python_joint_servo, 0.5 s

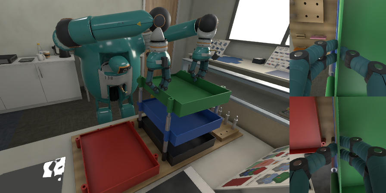R joints 113 19 -69 62 97 -95 -30, 503 99 289, -1 6 -100, -13 99 6, 0, tips 0 -7 145, 12 7 146, -12 7 147. L joints 101 92 -75 110 -73 89 -41, 431 335 284, 1 -3 -100, 13 -99 3, 0, tips 0 8 145, 12 -6 146, -12 -6 146. Torso joints 459. Base. Camera 947 -125 516, -83 32 -46, 35 94 2
right.servo_j([1.981, 0.331, -1.202, 1.074, 1.701, -1.658, -0.519])
right.gripper.move(0.000)
right.move_thumb(0.000, -0.007, 0.145)
right.move_index(0.012, 0.007, 0.146)
right.move_middle(-0.012, 0.007, 0.147)
left.servo_j([1.758, 1.601, -1.315, 1.922, -1.274, 1.551, -0.721])
left.gripper.move(0.000)
left.move_thumb(0.000, 0.008, 0.145)
left.move_index(0.012, -0.006, 0.146)
left.move_middle(-0.012, -0.006, 0.146)
torso.move(0.459)
base.move(0.000, 0.000, 0.000)

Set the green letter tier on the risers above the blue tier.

right.servo_j([1.972, 0.332, -1.204, 1.082, 1.697, -1.653, -0.515])
right.move_thumb(0.000, 0.017, 0.130)
right.move_index(0.012, -0.012, 0.136)
right.move_middle(-0.012, -0.014, 0.135)
left.servo_j([1.748, 1.602, -1.318, 1.929, -1.279, 1.539, -0.720])
left.move_thumb(0.000, -0.017, 0.129)
left.move_index(0.012, 0.014, 0.136)
left.move_middle(-0.012, 0.013, 0.136)
